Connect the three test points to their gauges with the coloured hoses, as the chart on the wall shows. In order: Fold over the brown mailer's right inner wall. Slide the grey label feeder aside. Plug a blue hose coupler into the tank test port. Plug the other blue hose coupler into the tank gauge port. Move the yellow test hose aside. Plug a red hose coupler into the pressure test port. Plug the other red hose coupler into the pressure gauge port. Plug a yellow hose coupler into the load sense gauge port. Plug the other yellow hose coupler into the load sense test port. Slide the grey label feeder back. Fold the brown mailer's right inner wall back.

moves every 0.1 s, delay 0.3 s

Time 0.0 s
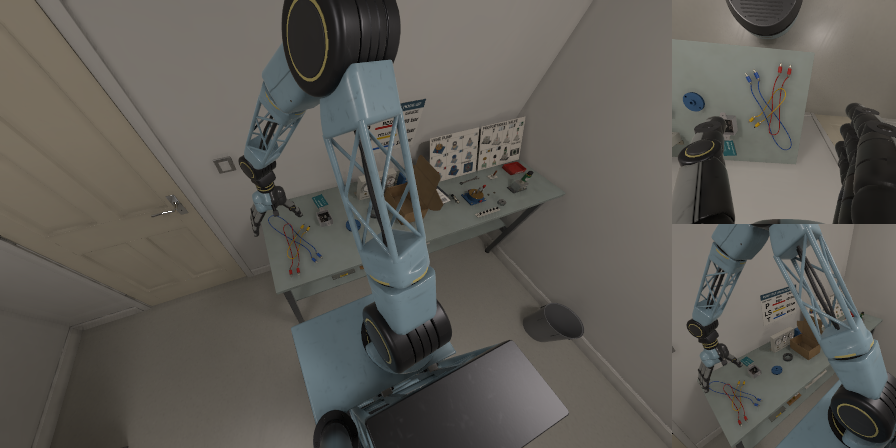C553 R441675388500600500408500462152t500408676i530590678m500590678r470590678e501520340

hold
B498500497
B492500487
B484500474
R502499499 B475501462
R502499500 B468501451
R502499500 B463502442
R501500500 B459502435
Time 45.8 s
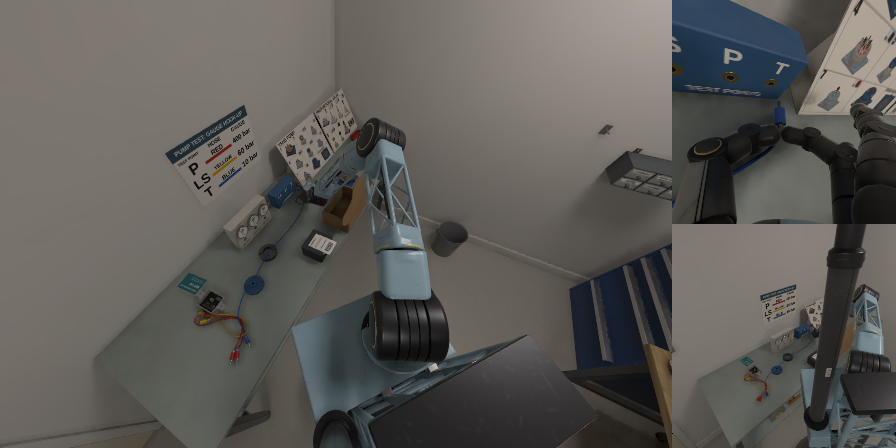C553 R450732485461559571559457568000t500484659i530595676m500507661r470594676e533596401

R499498497512496493500
R498498496513495492500
R499498497513496493500
R499498497511496494500
R499499498510497495500
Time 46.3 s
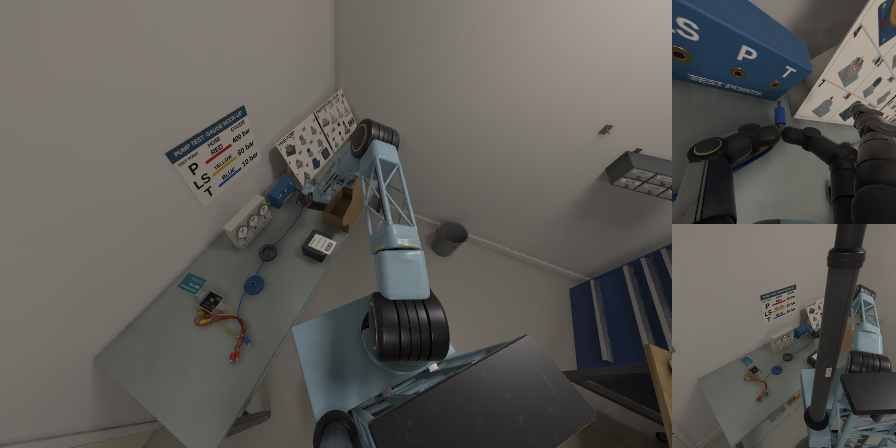C553 R450731484462551577550441563000t500484659i530595676m500507661r470594676e528597401

R500498499507498496500
R500499499504498497500
R499499499502499499500t500511493i500499500m500483489r500499501
R500501499501500500500t500508495i500498500m500488493
Ri500499500
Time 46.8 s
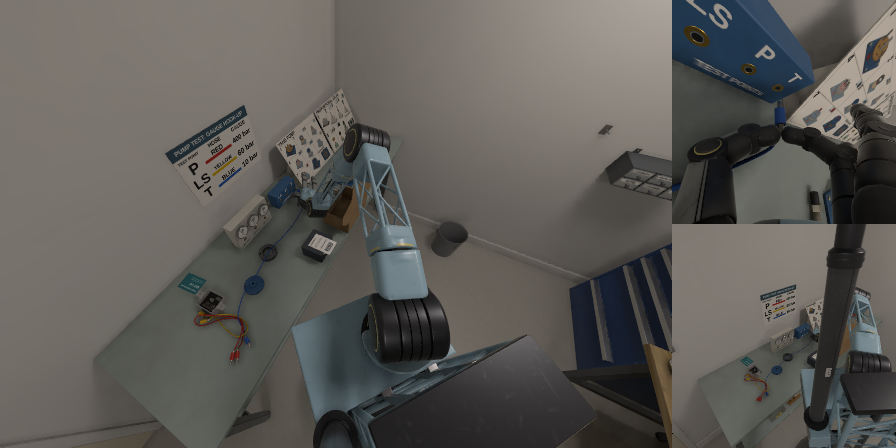C553 R450730483462540583539425554000t500484659i530595676m500507661r470594676e522599401

hold
R500499500i500501500
hold
hold
R497501502
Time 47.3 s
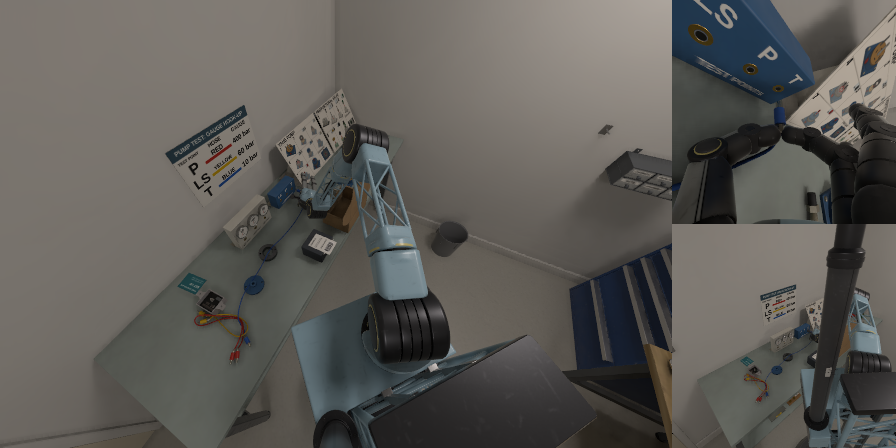C553 R449730483461538584538424552000t500484659i530594677m500507662r470594677e522600401

R493502505501501501500r500501499
R489502507501502502500
R488501507
R490500506
R492500505
R494500503500500501500
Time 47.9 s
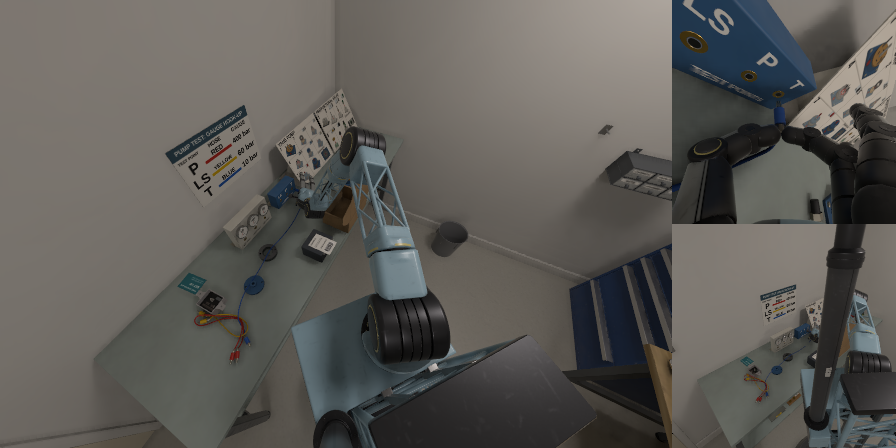C553 R446731485462537585540424551000t500484659i530594677m500507662r470594676e520602401

R496500501
hold
Rt500509495m500486491
R499500501t500511494m500484490
Rt500512493m500482488
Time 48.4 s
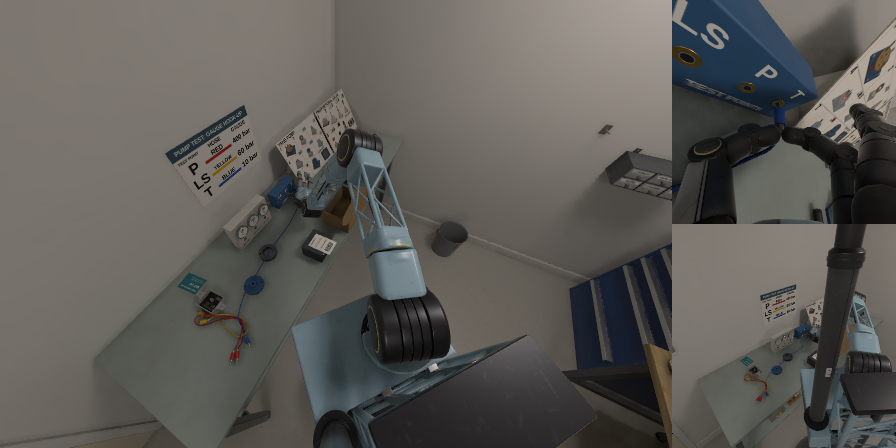C553 R443731487462537585541424551000t500484659i530594677m500507662r470594676e517604401

Rt500515491i500501499m500478485r500501500
R498500502t500519488m500471478
Rt500520487m500470477
R498501503
R497501503r500499500
R495501504
R493500504
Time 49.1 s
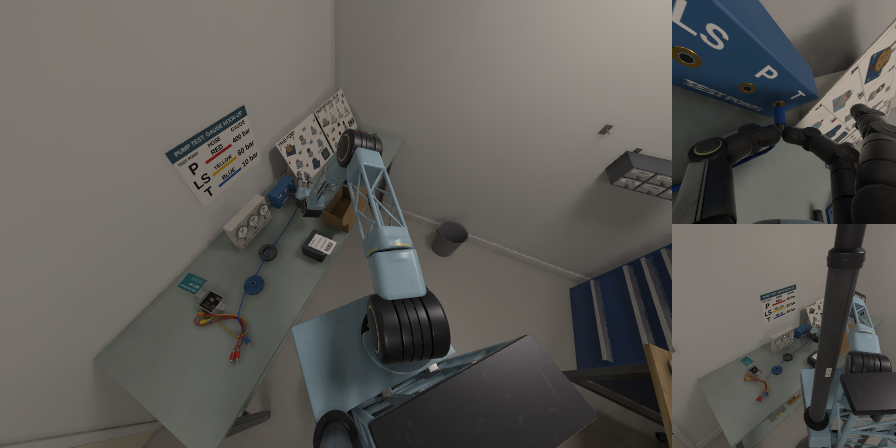C553 R443731487462537585541424551000t500484659i530595676m500507662r470596676e517604401

R493500504
R492499504
R490499505
R489499505
R488498505501500500500
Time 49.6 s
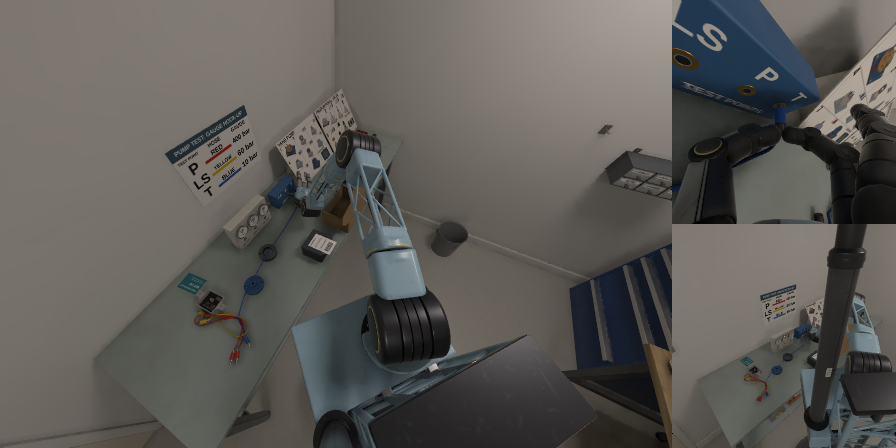C553 R441732488462537585541424551000t500484659i530595676m500507662r470594676e516605401

R490499505
R489499505
hold
hold
R495499502
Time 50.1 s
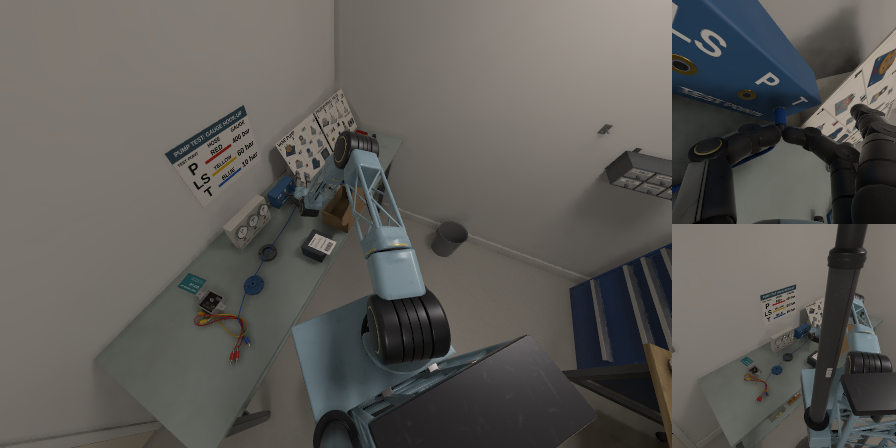C553 R440732489462537585540424551000t500484659i530595676m500508662r470594676e515605401

R499499500
R502499498
R503499497
hold
R503500498t500521486i500499501m500469475
R503500499
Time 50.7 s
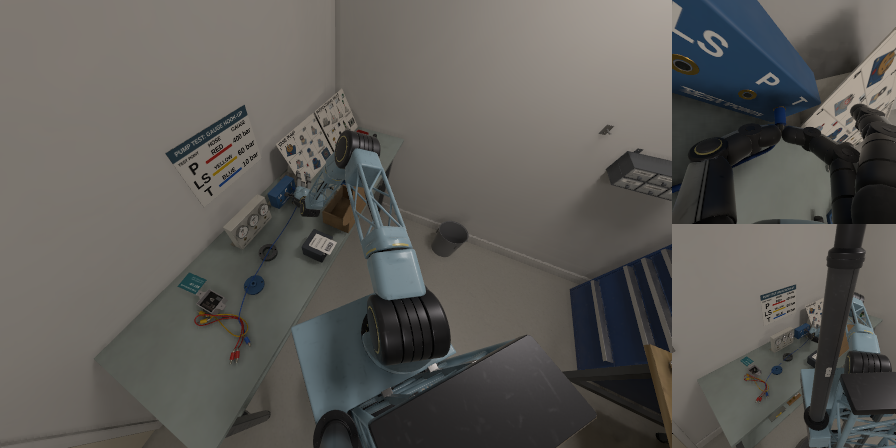C553 R441731488462537585540424551000t500484659i530595676m500507662r470594676e516605401

hold
hold
hold
R502500499i500501500m500469475
Rt500515489i500508496m500478482r500508496
R501500499t500504496i500517491m500497492r500517491
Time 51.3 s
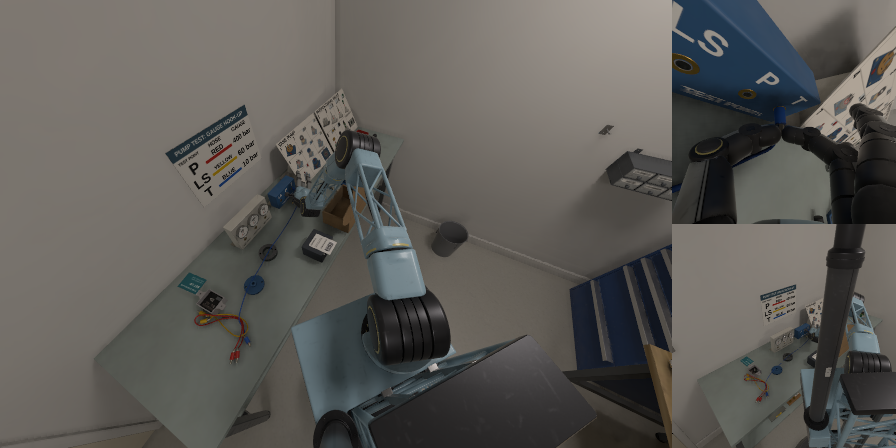C553 R441731488462536585540424551000t500484660i530594677m500507663r470594676e516605401

Rt500495499i500527482m500510497r500523486
Rt500494499m500513497
Rt500493499i500513490m500513501r500513490
Ri500506495m500506501r500509493
Rm500501501
Rt500500499
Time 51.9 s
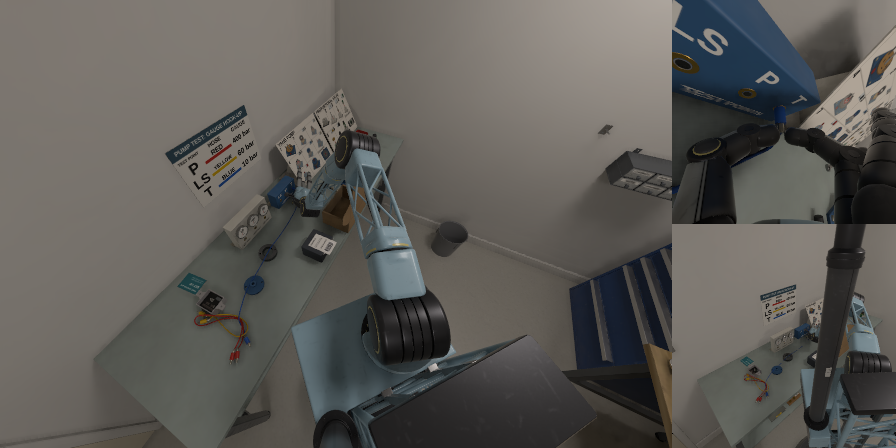C553 R441731488462536585541424551009t500482659i530619662m500514659r470616664e516605401

Rt500501500
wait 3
R501498497
R503496494
R507491489
R511487485t500498500m500502500
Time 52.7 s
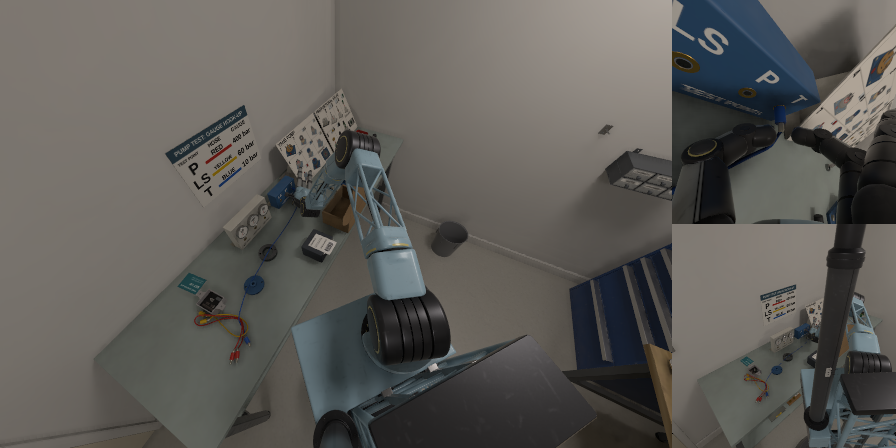C553 R441731488462537585540424551017t500478658i530623658m500519660r470625657e516605401

R514482479498500501500t500495500m500505500
R514480472496500503500t500491500m500509500
R508482465492501506500
R501487459487502508500
R490492453481502511500
